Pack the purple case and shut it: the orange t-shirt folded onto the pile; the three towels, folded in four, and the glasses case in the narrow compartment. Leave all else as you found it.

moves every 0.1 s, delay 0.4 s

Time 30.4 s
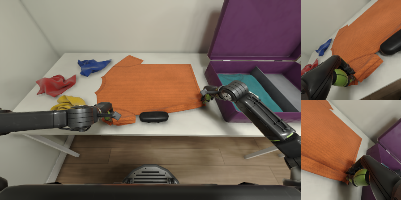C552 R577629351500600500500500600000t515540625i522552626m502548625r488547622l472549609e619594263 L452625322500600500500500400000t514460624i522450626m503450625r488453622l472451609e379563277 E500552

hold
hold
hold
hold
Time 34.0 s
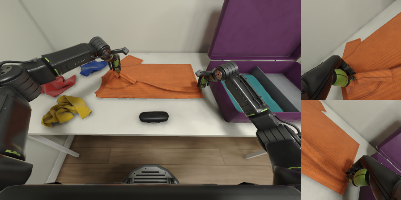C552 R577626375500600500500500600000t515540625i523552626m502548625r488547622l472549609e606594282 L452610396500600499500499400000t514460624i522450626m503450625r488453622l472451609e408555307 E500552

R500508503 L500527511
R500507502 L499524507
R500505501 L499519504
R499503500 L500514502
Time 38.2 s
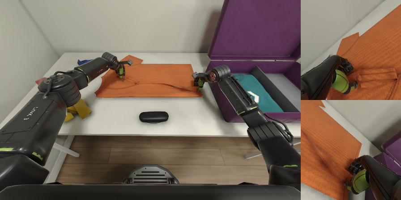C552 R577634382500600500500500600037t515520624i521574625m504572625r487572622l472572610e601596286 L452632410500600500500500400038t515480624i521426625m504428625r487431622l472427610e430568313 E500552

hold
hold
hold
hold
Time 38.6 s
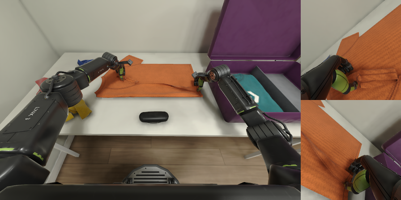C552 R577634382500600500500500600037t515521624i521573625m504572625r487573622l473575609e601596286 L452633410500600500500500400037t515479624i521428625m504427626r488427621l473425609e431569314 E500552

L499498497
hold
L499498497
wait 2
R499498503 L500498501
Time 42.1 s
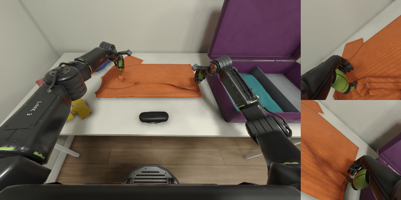C552 R575625383500600500500500600010t516535624i521559625m504560625r487559622l472561609e600593289 L452621414500600500500500400036t515479624i521428625m504427626r488427621l473425609e437562316 E500552

R499512500
R499509501
R499505500
hold
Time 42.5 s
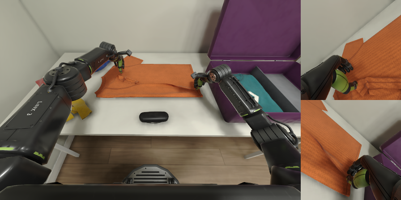C552 R574631377500600500500500600005t516537624i521557625m504558625r487559622l473561609e603596283 L451621414500600500500500400036t515479624i521428625m504427626r488427621l473425609e437562316 E500552

hold
hold
R499498504
R499498509
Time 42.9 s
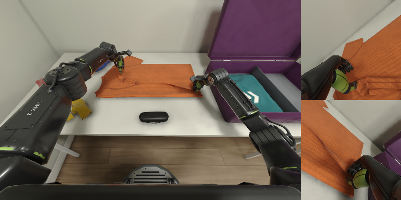C552 R574635377500600500500500600008t515535625i521558625m504559626r487559622l473561609e603597283 L452621414500600500500500400036t515479624i521428625m504427626r488427621l473425609e437562316 E500552

R499498515
R500499518
R499498520
R499498520
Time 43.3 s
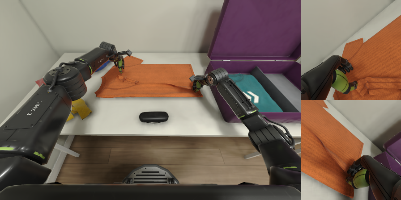C552 R573635378500600500500500600008t515535625i521558625m504559626r487559622l473561609e602597283 L451621414500600500500500400036t515479624i521428625m504427626r488427621l473425609e437562316 E500552

R499498520
R500498519
R500498518
R499498517
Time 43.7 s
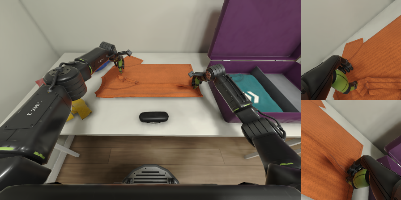C552 R573635386500600500500500600008t515535625i521558625m504559626r487559622l473561609e598596289 L452621414500600500500500400036t515479624i521428625m504427626r488427621l473425609e437562316 E500552

R500494517
R503489516
R504484512500499500500
R504481508
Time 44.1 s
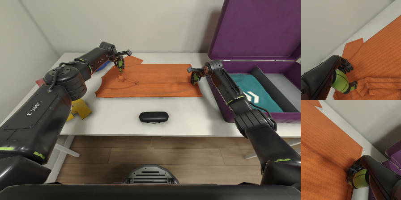C552 R574635394500600500500500600008t515535625i521558625m504559626r487559622l473561609e592592296 L452621414500600500500500400036t515479624i521428625m504427626r488427621l473425609e437562315 E500552

R504480505
R503482502
R502484500
R502488499
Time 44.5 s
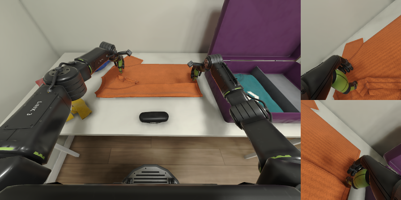C552 R575631401500600500499500600008t515535625i521558625m504559626r487559622l473561609e587586302 L452621414500600500500500400036t515479624i521428625m504427626r488427621l473425609e437562315 E500552

R501493499
hold
hold
B503500499
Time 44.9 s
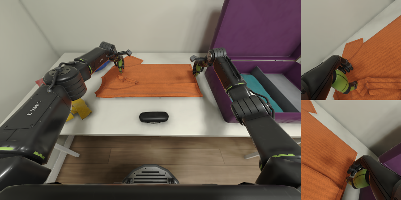C552 R576625403500600500499500600008t515535625i521558625m504559626r487559622l473561609e587583304 L452621414500600500500500400036t515479624i521428625m504427626r488427621l473425609e437562315 E500552

B510501498
B521503496
B531505495
L499502502 B540506493
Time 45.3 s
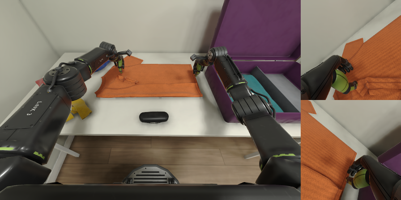C552 R577623403500600500500500600008t515535625i521558625m504559626r487559622l473561609e587582304 L452621414500600500500500400036t515479624i521428625m504427626r488427621l473425609e437562315 E500552

B546507492
B549507491
B549507491
B547506491
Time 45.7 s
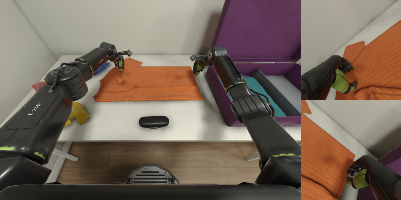C552 R576623404500600500499500600008t515535625i521558625m504559626r487559622l473561609e586582303 L452621415500600500500500400036t515479624i521428625m504427626r488427621l473425609e437563314 E500552

B542506493
B534505494
B524503496
B513501498
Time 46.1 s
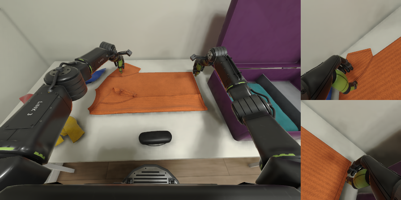C552 R577624403500600500500500600008t515535625i521558625m504559626r487559622l473561609e587582301 L452621414500600500500500400036t515479624i521428625m504427626r488427621l473425609e437562312 E500552

hold
hold
hold
hold
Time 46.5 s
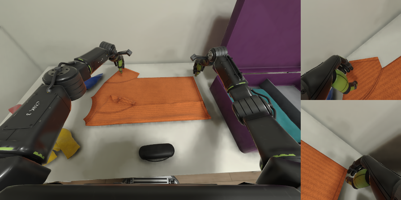C553 R577624402500600500499500600008t515535625i521558625m504559626r487559622l473561609e588582302 L452622414500600500500500400036t515479624i521428625m504427626r488427621l473425609e437562314 E500552

hold
hold
hold
hold
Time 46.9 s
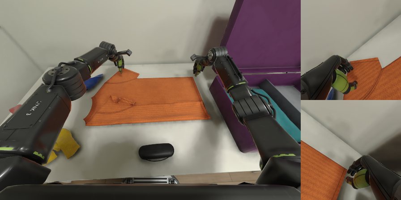C552 R577623403500600500500500600008t515535625i521558625m504559626r487559622l473561609e587582304 L451621414500600501500501400036t515479624i521428625m504427626r488427621l473425609e436562316 E500552

hold
hold
R499499500t500489500i500511500m500511500r500512500l500509500 L496499496t500505500i500495500m500495499r500495500l500495500
R498499500t500484500i500516500m500516500l500512501 L491499495
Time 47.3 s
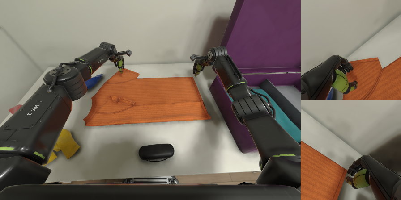C552 R577624403500600500499500600008t515535625i521558625m504559626r487559622l473561609e587582304 L452621414500600500500500400036t515479624i521428625m504427626r488427621l473425609e437562315 E500552

R497500500500499500500l500511500 L485500495500499500500
R496501501r500507500l500508500 L483501494500498500500m500499500
R496503502500498500500 L483503494
R497504502 L483504494500498500500
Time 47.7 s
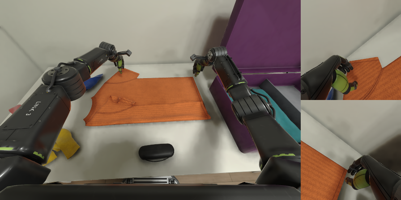C552 R576624403500600500500500600019t515530625i521564625m504564626r487565622l472566609e586582304 L451621414500600500500500400041t515481624i521425626m504425625r488425621l473422610e436562315 E500552

R497506501 L484505495
R497506501501499500500 L485505495500499499500
R497507501501498500500 L487506496500498499500
R497507501500498500500 L489508496
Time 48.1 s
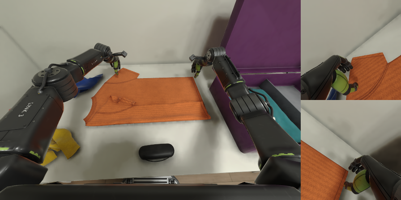C552 R575625404500600500497500600040t515520625i521574625m504574626r487574622l472576610e585581305 L444623413499600500502500400046t515483624i521423626m504422625r488422621l473420609e430562314 E500552

R497508501 L491509497
R498509501 L492510498500499500500
R498511501 L494512499
R499512500 L496514498
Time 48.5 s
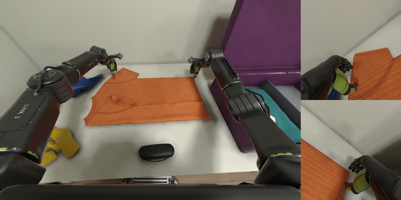C552 R574628405500600500495500600040t515519625i521574625m504574626r487574622l472577610e583582306 L438626412500600500505500400046t515483624i521423626m504423625r488422621l473420609e426564313 E500552

R499512500 L498513498
R499511499 L499512498
R499508498 L501509497
R500506498 L501505496
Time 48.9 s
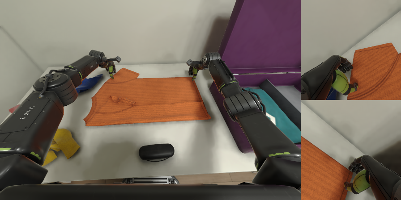C552 R574632406500600500495500600040t515519625i521574625m504574626r487574622l472577610e580581307 L435630412501600500506500400046t515483624i521423626m504423625r488422621l473420609e428567313 E500552

R500503498 L500502496
hold
Li501500500
hold
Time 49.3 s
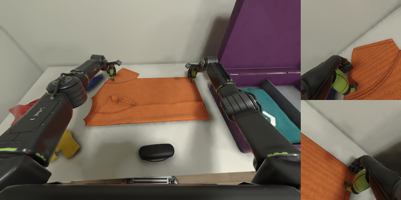C552 R573638407500600500495500600040t515519625i521574625m504574626r487574622l472577610e578582307 L434636412501600500505500400046t515483624i521423625m504423625r488422621l473420609e434570314 E500552

Rt499500500 Lt500501501
R500503498m501500500 Li500499500
R500504498
hold
Lt500502500
hold
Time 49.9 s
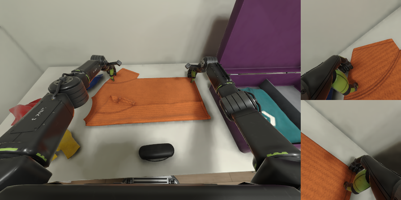C552 R573638407500600500495500600040t515519625i521574625m504574625r487574622l472577610e577582308 L434636412501600500505500400045t515483624i521423625m504423625r488422621l473420609e435570314 E500552

hold
Lt500503500
Rt500505500i500495500m500495500r500494500l500496500 Lt500496500i500505500m500504500r500505500l500504500
L500503497t500495500
R501504497i500495500m499495500r500494500 L500503496i500505500m500504500r500505500l500504500
R501504496t500506500i500495500m499495500r500494500l500496500 L500503496t500495500i500505500m500504500r500505500l500504500
Ri500495500m500495500r500494500l500496500 L499503496t501495500i500505500m500504500r500505500l500504500
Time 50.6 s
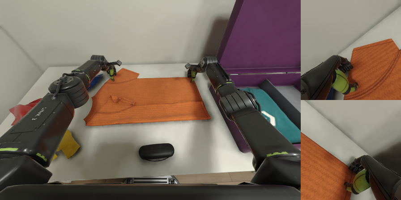C552 R573638407500600500495500600040t515519624i521574625m505574625r487574622l472577610e577581308 L434636412501600500505500400046t515483625i521422625m504423625r488422621l473420609e436570314 E500552

Rt500506500i500495500m500495500r500494500l500495500 Lt500495500i500505500m500504500r500505500l500504500
R500504497t500507500i500495500m500495500r500494500l500495500 L500503497t500494500i500505500m500504500r500505500l500504500
Ri500495500m500495500r500494500l500494500 L500503497i500505500m500504500r500505500l500505500
R501505497t501508500i500494500m500495500r500494500l500494500 L500504496t500493499i500505500m500504500r500505500l500505500
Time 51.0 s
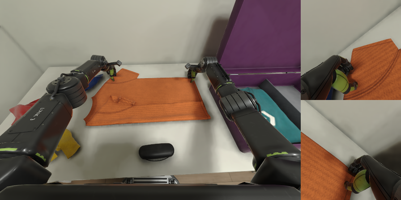C552 R573638407500600500495500600031t515522625i521568625m504568625r487567622l472572610e577582308 L435636412501600500505500400038t515480625i521428625m504427625r488429621l473425609e434570314 E500552

R501505497t501508499i500494500m500495500r500494499l500494500 Lt501493499i500505500m500504500r500505500l500505500
R501505497t501503499i500494500m500495500r500494499l501494500 L500504497i500505500m500504501r500505500l500506500
R501505497i500494500m500495500r500494500l501494500 L500504497t500495500i500505500m500504500r500505500l500506500
Ri500494500m500495500r500495500l500494500 L500504496t500496500i500506500m500505500r500505500l500506500e495497499
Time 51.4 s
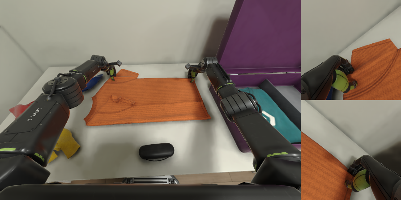C552 R573638407500600500495500600021t514526625i521562626m504562625r487559622l472565610e578583308 L435636412501600500505500400028t514477625i521434625m504433625r488435621l472431609e431570314 E500552

Rt500501500i500493499m500495500r500495500l500494500 Lt500495500i500506500m500505500r500505500l500506500e495497499
R500505496i500493498m500494500l500494499 L499504496t500494500i500506500m500505500r500505500l500506500
Rm500494500l500495499 L500504495t500494500i500506500m500505500r500505500l500506500
R501505496t501509498i500495498m500498499 Lt500494500i500507499m500505500r500505500l501506500
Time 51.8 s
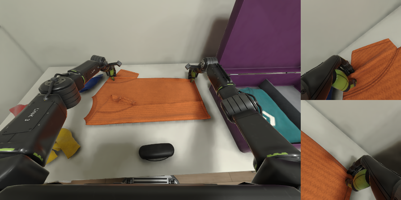C552 R573638406500600500495500600012t515529625i521556626m504556625r487552621l472559610e579583307 L435636411501600500506500400019t515472624i521438626m504437625r488441622l472437609e429570313 E500552

Rt503524492i499488495m501496497 Lt500493500i500507499m500505500r500505500l501505500
Rt505536484i498481491m501493495 Lt500496500m500505500r500504500
Rt505537482i496480490m501491495 Lt500498499i500504499m500505500
Rm501491495 L499505498t501494498m500502499
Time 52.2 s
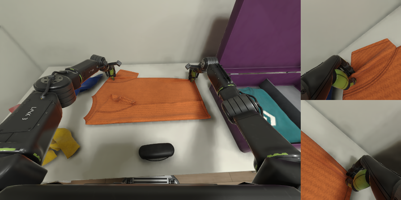C552 R573638406500600501495499600004t514530624i521549625m504549626r487547622l472550609e580584307 L435635410501600500506500400007t515467625i521446626m504444625r488448622l472446610e426568313 E500552

Rt506537482i497480489m500490495 Lt502479493i498510496m500504497
Lt504465485i497517492m501507495
Lt506456477i497523488m501510494
hold
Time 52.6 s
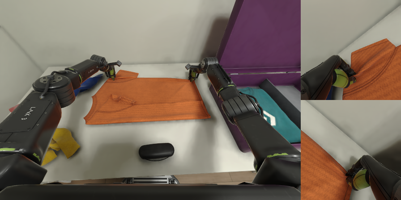C552 R573638406500600500495500600000t515534623i522547624m504548624r487547622l472549609e580584307 L435635410501600500505500400002t515466626i522450625m504448626r488452622l473450610e426568313 E500552

R501503498 L500503498
R501501498 L500500497
R501497497 L500495497
R501491496 L499489495
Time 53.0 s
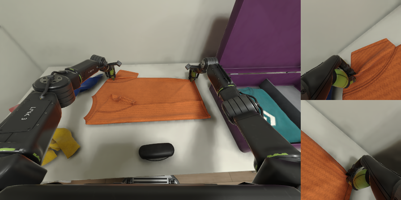C552 R573638406500600500495500600000t515535623i521548625m508548625r487547622l472549609e580584307 L435635410501600500505500400000t515464625i522450626m505449625r488453622l473451610e426568313 E500552

R501486495t505536481 L500483493
R501483494 L500479492
R501483494 L500479491
R500485495 L500480490
